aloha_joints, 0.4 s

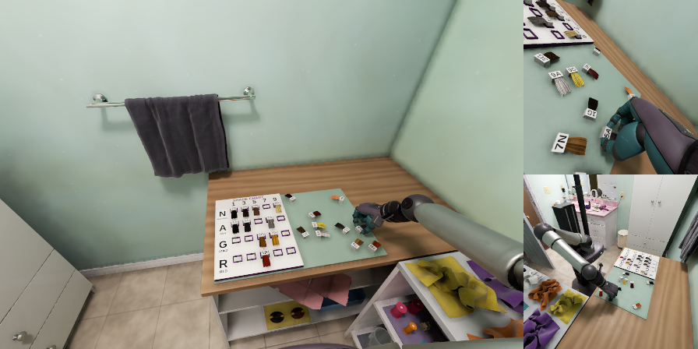R joints 92 53 71 101 -31 36 -38, 478 -252 28, 0 0 -100, 95 32 0, 9, tips 15 29 124, 15 62 125, 6 43 72, -10 40 64, -22 39 57. Torso joints 519. Base. Camera 28 145 639, 79 -6 -61, -7 -100 0
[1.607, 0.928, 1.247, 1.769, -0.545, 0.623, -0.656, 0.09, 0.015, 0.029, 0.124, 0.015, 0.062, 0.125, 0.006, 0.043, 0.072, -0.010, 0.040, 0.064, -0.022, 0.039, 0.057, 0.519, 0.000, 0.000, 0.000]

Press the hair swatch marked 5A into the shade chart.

[1.617, 0.913, 1.267, 1.763, -0.532, 0.644, -0.655, 0.00, 0.017, 0.045, 0.120, 0.018, 0.046, 0.120, 0.006, 0.044, 0.067, -0.010, 0.040, 0.059, -0.021, 0.039, 0.054, 0.519, 0.000, 0.000, 0.000]
